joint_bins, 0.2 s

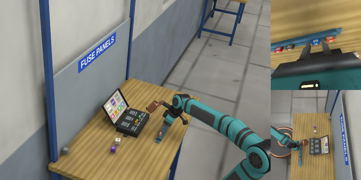R joints 62 -24 128 13 61 -42, 290 -331 906, 30 -14 -94, 42 91 0, 37. Camera 617 1121 2108, -8 -83 -55, -100 4 9

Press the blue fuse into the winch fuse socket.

128 128 129 128 127 127 86
